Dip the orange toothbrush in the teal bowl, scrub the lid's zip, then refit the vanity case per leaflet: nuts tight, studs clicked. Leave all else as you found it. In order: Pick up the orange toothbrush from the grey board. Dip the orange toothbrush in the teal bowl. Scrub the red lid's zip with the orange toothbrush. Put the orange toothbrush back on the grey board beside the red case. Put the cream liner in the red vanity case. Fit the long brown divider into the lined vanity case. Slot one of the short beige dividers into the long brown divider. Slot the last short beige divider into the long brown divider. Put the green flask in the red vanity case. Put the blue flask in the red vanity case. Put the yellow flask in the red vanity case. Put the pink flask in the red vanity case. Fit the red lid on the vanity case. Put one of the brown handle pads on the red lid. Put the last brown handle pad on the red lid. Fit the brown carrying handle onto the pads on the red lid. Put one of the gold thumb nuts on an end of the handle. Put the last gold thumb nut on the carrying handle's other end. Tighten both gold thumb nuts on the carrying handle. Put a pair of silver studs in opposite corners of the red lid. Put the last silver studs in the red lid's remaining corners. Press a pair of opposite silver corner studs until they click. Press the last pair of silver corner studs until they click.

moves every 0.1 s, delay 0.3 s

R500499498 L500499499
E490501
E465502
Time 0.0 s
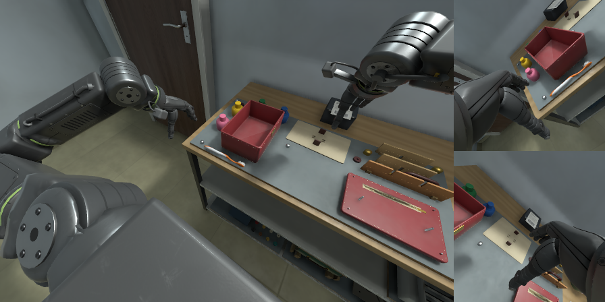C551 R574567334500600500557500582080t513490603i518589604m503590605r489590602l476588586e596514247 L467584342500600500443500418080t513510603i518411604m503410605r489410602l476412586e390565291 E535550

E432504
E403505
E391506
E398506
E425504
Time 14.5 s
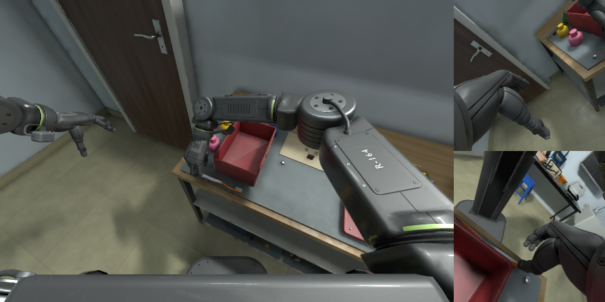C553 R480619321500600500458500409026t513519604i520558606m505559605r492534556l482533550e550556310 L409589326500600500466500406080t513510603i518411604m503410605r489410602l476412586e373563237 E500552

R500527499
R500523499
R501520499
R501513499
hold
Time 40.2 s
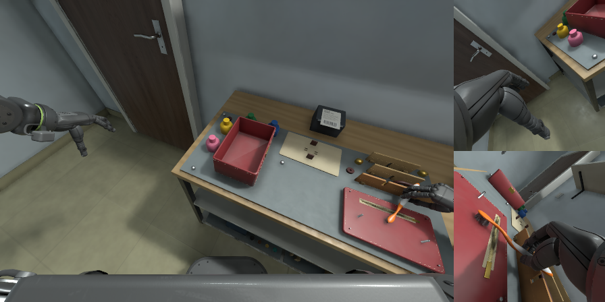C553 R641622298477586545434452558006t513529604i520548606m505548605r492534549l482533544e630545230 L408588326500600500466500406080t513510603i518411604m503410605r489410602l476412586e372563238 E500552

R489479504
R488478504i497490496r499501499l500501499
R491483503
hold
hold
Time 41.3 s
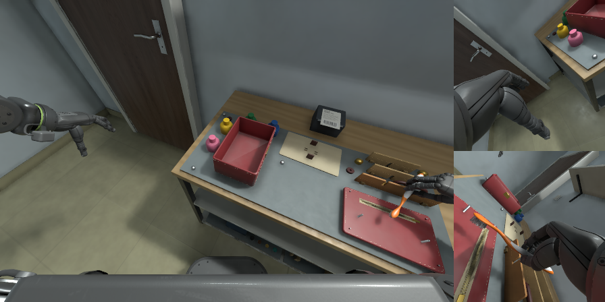C553 R637612300477586545434452559006t512529604i521547606m505548605r491535547l482535543e629538225 L408588326500600500466500406080t513510603i518411604m503410605r489410602l476412586e372563238 E500552

R503471515503521493500
R504471515503522493500
R508475514502522493500
R512479512502522493500
R517485510501522492500
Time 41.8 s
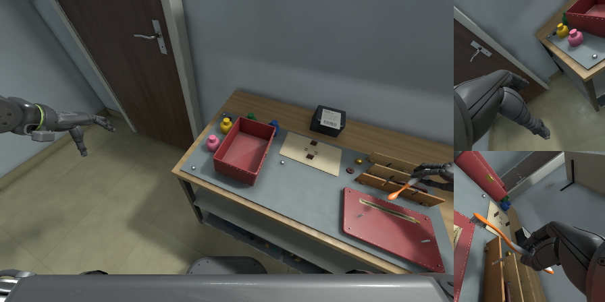C553 R639603306496586551447455572006t512529604i521547606m505548605r491535547l482535543e626531219 L408588326500600500466500406080t513510603i518411604m503410605r489410602l476412586e372563238 E500552

R521489509500521492500
R523492509499521492500
R525493509499522492500
R524493509499522492500
R525493509499522492500
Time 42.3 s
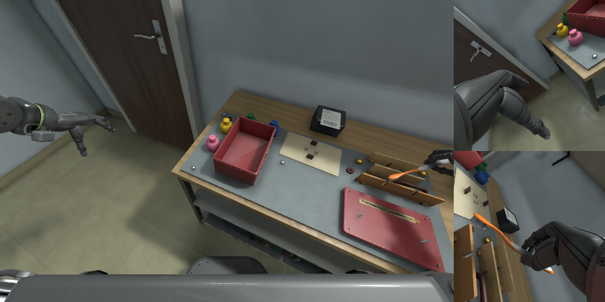C553 R646595311522584549468459585006t512529604i521547606m505548605r491535547l482535543e624529212 L408588326500600500466500406080t513510603i518411604m503410605r489410602l476412586e372563238 E500552

R524493509499521491500
R525493510499522491500
R525493510500522491500t504519492i497489495r500501500
R526492510500522491500
R527493509499522491500
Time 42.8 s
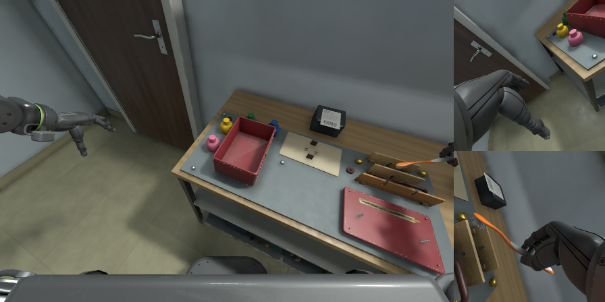C553 R657593315545581537491463593006t512529604i521547606m505548605r491535547l482535543e625540208 L408588326500600500466500406080t513510603i518411604m503410605r489410602l476412586e372563238 E500552

R528494507498522492500
R531495503498522492500
R534497500497522492500
R538498496496522492500
R540500493495522492500
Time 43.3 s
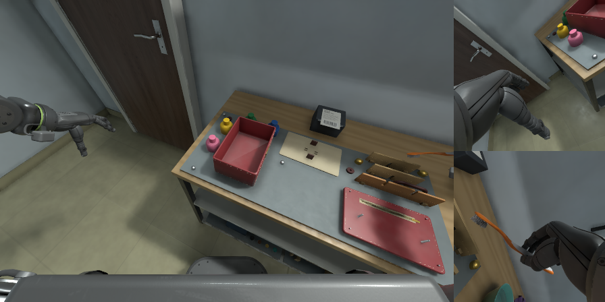C553 R669591318563576517517465592005t512529604i520547605m505548605r491536547l482535543e628549215 L408588326500600500466500406080t513510603i518411604m503410605r489410602l476412586e372563238 E500552

R542501491495522493500
R543501490495521493500
R546502487495521493500
R548502484495521493500
R549502479495518494500
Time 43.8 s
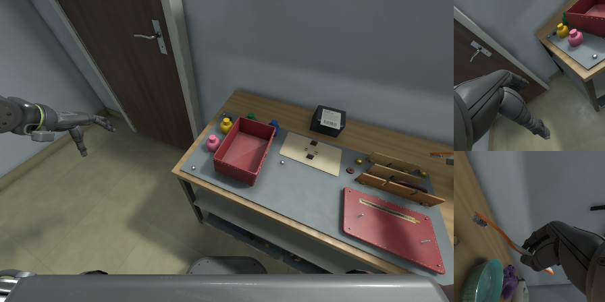C553 R686590315572569491542467585005t512529604i520547605m505548605r491536547l482535543e630551225 L408588326500600500466500406080t513510603i518411604m503410605r489410602l476412586e372563238 E500552

R548502475496515495500
R547502471496512496500
R546502469497510497500
R542501471497508497500
R537501474498507498500
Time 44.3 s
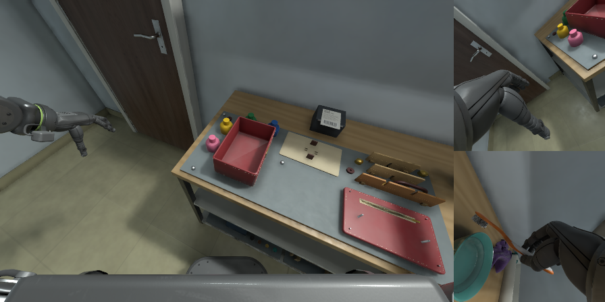C553 R706592306571562467561469573005t512529604i520547605m505548605r491536547l482535543e630552236 L408588326500600500466500406080t513510603i518411604m503410605r489410602l476412586e372563238 E500552

R524500482
R513499490499502499500t501509497i499494498m500496499
Rt499493504i501502502m501503503r500498508l501498507
Rt499496504i500499502m501500503
R499499500500500499500t499498503r500498507
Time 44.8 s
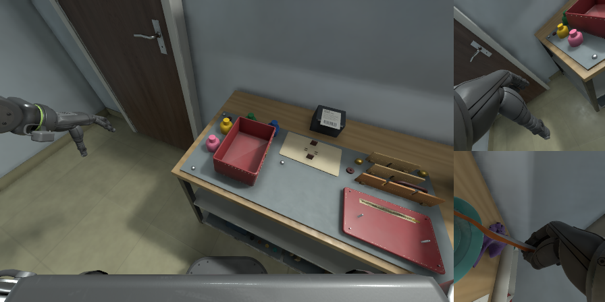C553 R721592295568560458568470567000t513538601i519543604m505542603r491536547l482535543e630554241 L408588326500600500466500406080t513510603i518411604m503410605r489410602l476412586e372563238 E500552

Rt500502501m500498500
Rt501506498i499495498m499497498
Rt502513494i498492496m499494496r500500498l500500498
R500502499501499499500t502519491i497489495m499491495
R500506498502498498500t502517492i497491496r500500497
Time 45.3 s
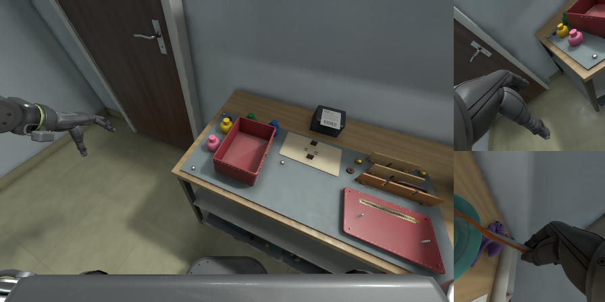C553 R722592295569559457568469567000t512534605i520544606m506543606r492534555l482533549e630554241 L408588326500600500466500406080t513510603i518411604m503410605r489410602l476412586e372563238 E500552

R500510498503497497500l501500498
R500513498504497496500i497490496r500500498
R501513498505497496500r500500498l501500498
R501513498505497496500r500500498l500500498
R501513497505497496500r500500498
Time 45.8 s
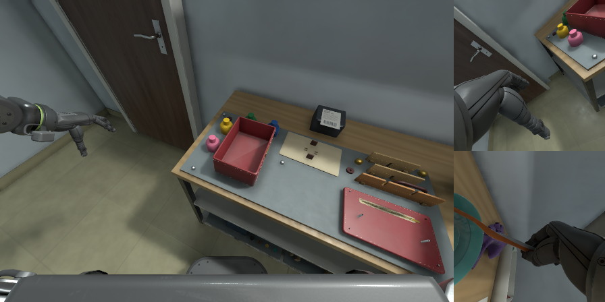C553 R722594295571558460566466568000t513537603i519542605m506540604r492533552l482533547e630554241 L408588326500600500466500406080t513510603i518411604m503410605r489410602l476412586e372563238 E500552

R500513497504498497500t502516493r500500498l500500498
R501513497504501498500r500501498
R501512497504504500500l500501499
R501512497504506500500r500501499
R501511496504507501500r500501499
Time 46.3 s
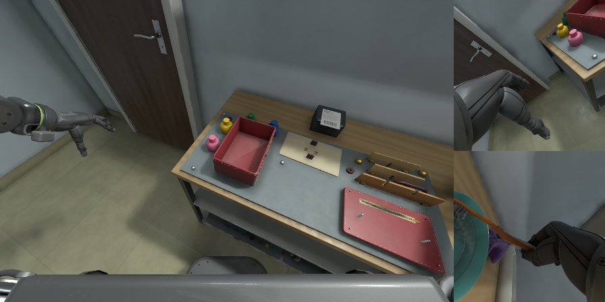C553 R723600294576556467561458567000t513537603i519542605m506540604r492533549l482533544e630555241 L408588326500600500466500406080t513510603i518411604m503410605r489410602l476412586e372563238 E500552

R500512496503507501500l500501499
R501511495503507502500
R501512496503507502500r500501499
R501511497504507502500
R501512497504507501500
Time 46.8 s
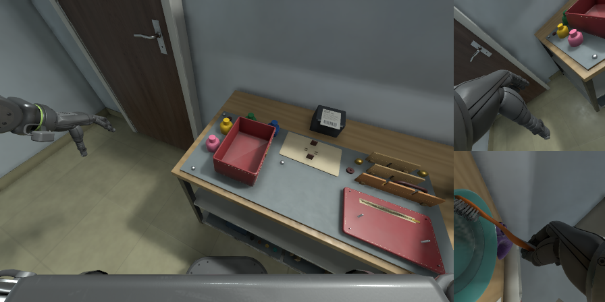C553 R724606293572559463567455560000t513537603i519542605m506540604r492535548l482535543e629558245 L408588326500600500466500406080t513510603i518411604m503410605r489410602l476412586e372563238 E500552

R501512496504507501500
R501509497503506501500
R500505498
hold
hold
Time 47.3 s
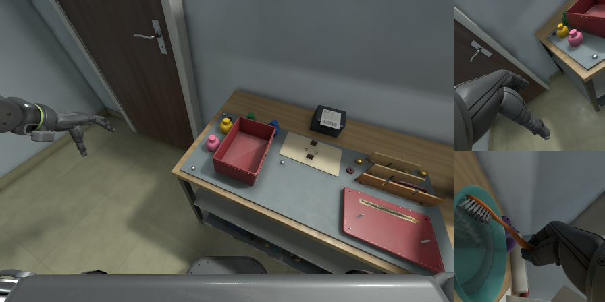C553 R724612292567563460573454550000t513537603i519542605m506540604r492536547l482535543e628561251 L408588326500600500466500406080t513510603i518411604m503410605r489410602l476412586e372563238 E500552

R499499499
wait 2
R499500496501502502500
R498502493503503504500
R497503490504503506500
R497503490504503507500
R497503489504503507500
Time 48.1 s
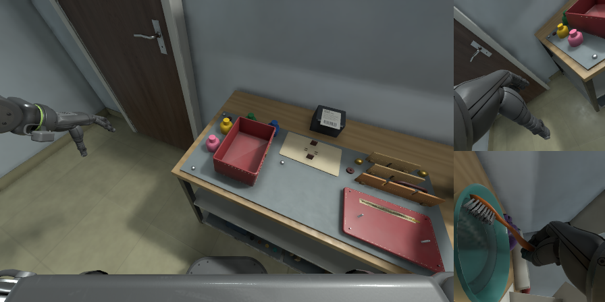C553 R724613291565564458575454547000t513537603i519542605m506540604r492536547l482535543e627563252 L408588326500600500466500406080t513510603i518411604m503410605r489410602l476412586e372563238 E500552

R497504490504504507500
R497505491505504505500
R496506492505505504500
R495506494506506503500
R495507495506506503500
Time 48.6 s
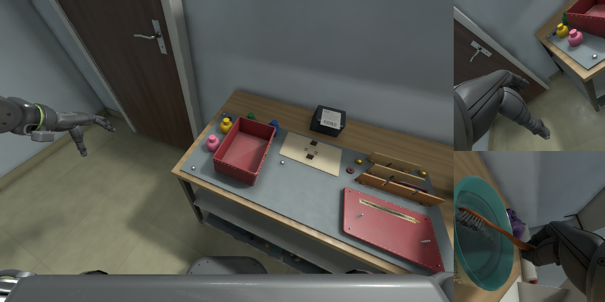C553 R723615287557572459581459541000t513537603i519542605m506540604r492536547l482535543e628561249 L408588326500600500466500406080t513510603i518411604m503410605r489410602l476412586e372563238 E500552

R495508496506506502500
R495508496506506502500
R496505497
hold
hold
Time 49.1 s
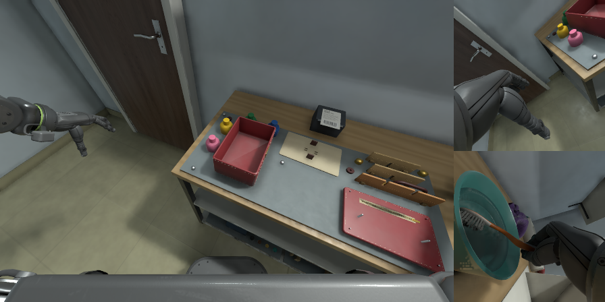C553 R721619285550578461586460531000t513537603i519542605m506540604r492536547l482535543e628561249 L408588326500600500466500406080t513510603i518411604m503410605r489410602l476412586e372563238 E500552

hold
R499494499504500500500t500509496i499493497m498496498r499501499
R499489500508499500500t500506498i500495498m498498499
R499485500510499501500t500506498r500501500
R498484501511499501500
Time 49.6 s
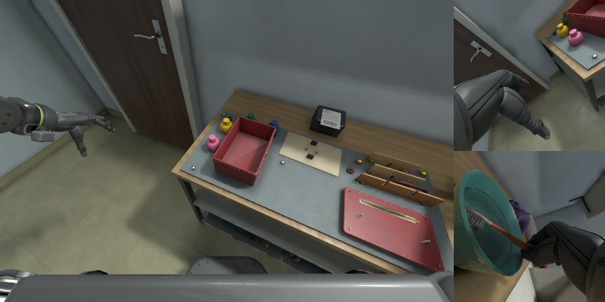C553 R720620285548579462588460527000t513537603i519542605m506540604r492536547l482535543e628561249 L408588326500600500466500406080t513510603i518411604m503410605r489410602l476412586e372563238 E500552

R497484502511499501500t501507497m500497498
R495484503511499501500t501508497i498495498
R488486506510498503500
R481488509509497504500t501508497m500496498
R476490511508496505500t501509497i499494498
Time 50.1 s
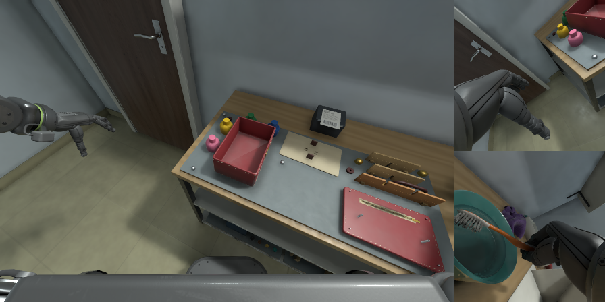C553 R720614286547584475588457522000t513537604i520542605m505540604r492537547l482535543e630557243 L408588326500600500466500406080t513510603i518411604m503410605r489410602l476412586e372563238 E500552

R475492512507496505500t501511496m500495498
R474492512507497505500t501512495i498492497m500494497
R474493513507497505500t501514494i497491497e500496485 Le500500499
R474493513506497506500t501516493i496490496m499493496
R476494512506496505500
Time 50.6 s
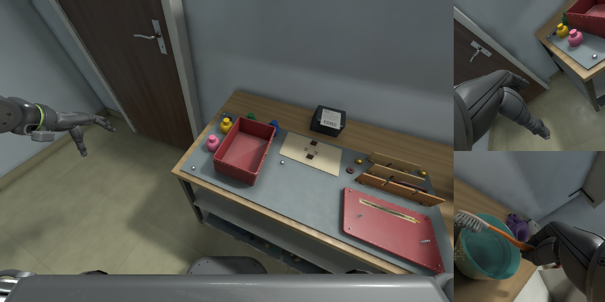C553 R712610291543589488589460521000t513537604i521542605m505540604r492537547l482535543e630552235 L408588326500600500466500406080t513510603i518411604m503410605r489410602l476412586e372563238 E500552

R483495508504497504500t501517492m498493496
R491497503i498489495
hold
hold
Rt501518492i495493497m498493496
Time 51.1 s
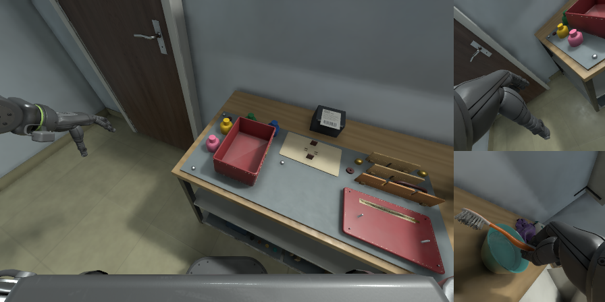C553 R702608296537593497591464521000t513537604i519542605m506539604r492537547l482535543e630551229 L408589326500600500466500406080t513510603i518411604m503410605r489410602l476412586e372563238 E500552

hold
R493499500500497501500
R481500502501492502500i496490495
R469501505501487502500
R460501506502484503500
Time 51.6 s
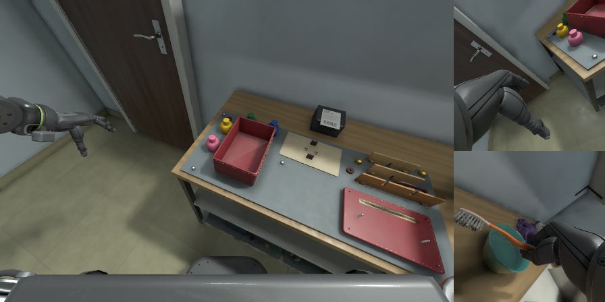C553 R702608296537593497591465522000t513538604i520541605m506539604r492537547l482535543e630551229 L408589326500600500466500406080t513510603i518411604m503410605r489410602l476412586e372563238 E500552

R456502507502482504500i496491496
R455502507502481505500
R454502507501480505500e495495477
R454502506501480505500i498488495
R453502505501480504500
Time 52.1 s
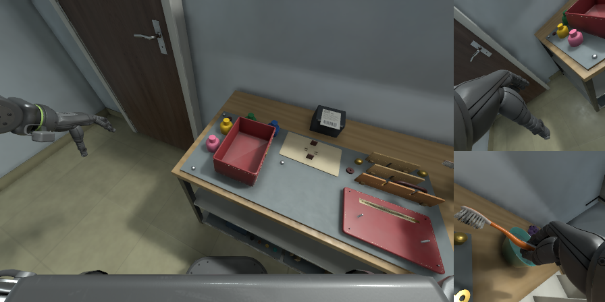C553 R688609299533594506586467539000t513538604i520542605m505539604r492537547l482535543e629548222 L408589326500600500466500406080t513510603i518411604m503410605r489410602l476412586e372563238 E500552

R453503503500480504500
R453504501499480504500i495492496
R453505499499480504500
R454505498498480503500
R454505498498480503500i497490496
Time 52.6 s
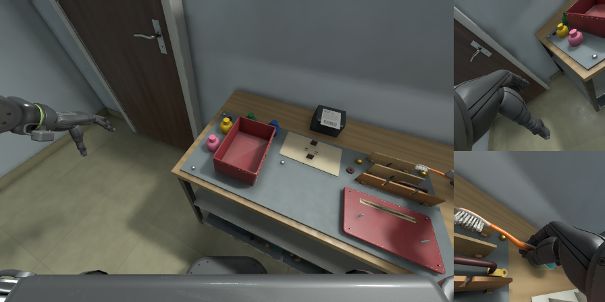C553 R668610302525596515573471562000t513538604i522539605m505539604r492537547l482535543e627545213 L408588326500600500466500406080t513510603i518411604m503410605r489410602l476412586e372563238 E500552

R454505498498480503500
R453504498498480503500
R453505497498480503500
R453505497497479503500
R455505497497480503500
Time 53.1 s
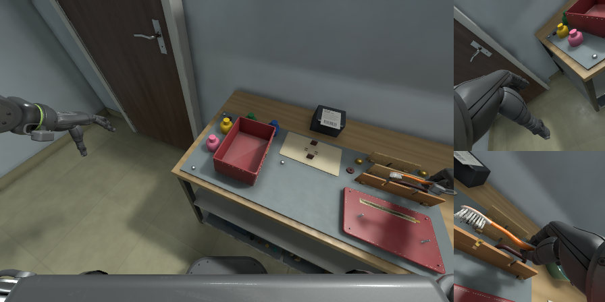C553 R649612302517597518554476581000t513538604i520541605m505539604r492537547l482535543e625542208 L408588326500600500466500406080t513510603i518411604m503410605r489410602l476412586e372563238 E500552

R459504498498482503500
R468503499499486502500
R481502499
R492501499499496501500
Re500502499
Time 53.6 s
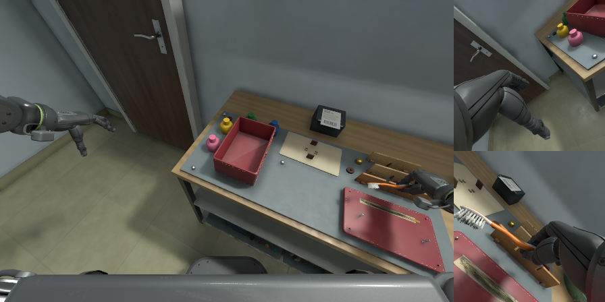C553 R630614301509598518530480593000t513538604i521541605m505539604r492537547l482535543e624539206 L408588326500600500466500406080t513510603i518411604m503410605r489410602l476412586e372563238 E500552

hold
hold
hold
hold
hold
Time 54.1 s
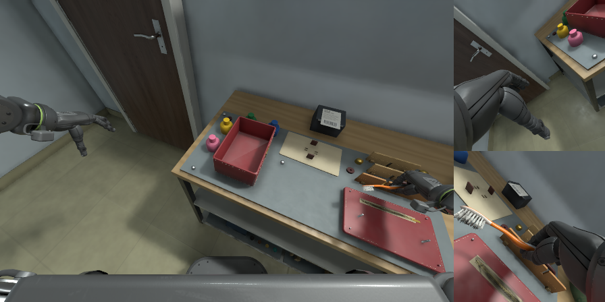C553 R626614301507598518525481595000t513538604i521541605m505539604r492537547l482535543e624539206 L408588326500600500466500406080t513510603i518411604m503410605r489410602l476412586e372563238 E500552

R498499501 B500500499
R497499503 B500500497
R495500505500499500500 B499499495
R494500507500498500500 B499499493
R492500509501497500500 B499498492
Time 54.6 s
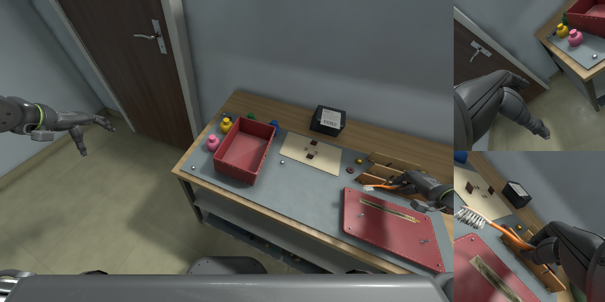C553 R626614301507598518525481595000t513538604i521541605m505539604r492537547l482535543e624539207 L408588326500600500466500406080t513510603i518411604m503410605r489410602l476412586e372563238 E500552

R490499512501497500500 B499498490
R488499514500497500500t502518492 B499498488
R486499516500497500500 B499498486
R484500518500496500500 B498497484
R482500520501495500500 B498497482
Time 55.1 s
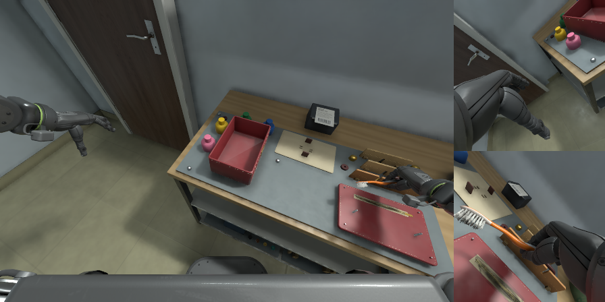C553 R623614306506598518522481596000t513538604i521541605m505539604r492537547l482535543e625540210 L408588326500600500466500406080t513510603i518411604m503410605r489410602l476412586e372563238 E500552

R481500520500495500500 B498497481
R479499522500495500500 B498497480
R477499523500495500500 B498497479
R476499524501494500500 B498497478
R474499524501494500500 B497496478
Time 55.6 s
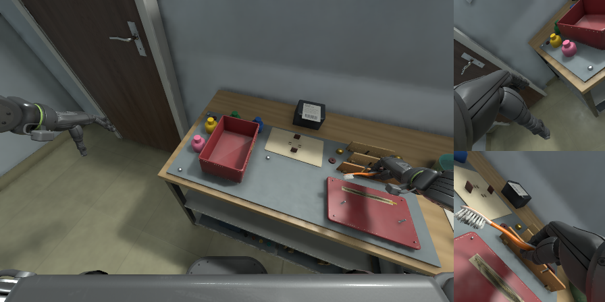C553 R616615314505598518516481597000t513538604i521541605m505539604r492537547l482535543e628543218 L408588326500600500466500406080t513510603i518411604m503410605r489410602l476412586e372563237 E500552

R473499524501494501500 B497496477
R472499524500494501500 B498496476
R471499525500494500500 B498496476
R470500525500493500500 B497496476
R470499524501493500500 B497496475
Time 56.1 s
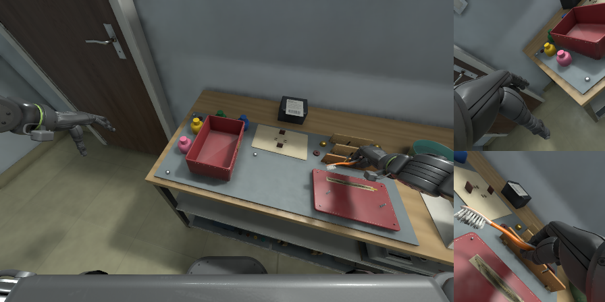C553 R605614324503598519508481598000t513538604i521541605m505539604r492537547l482535543e630548229 L408588326500600500466500406080t513510603i518411604m503410605r489410602l476412586e372563237 E500552

R469499522501493500500t502519491 B498496475
R469499522500494500500 B498496476
R469499522500494500500 B497496477
R470499520500494500500 B497496478
R471498518501494500500 B498497479
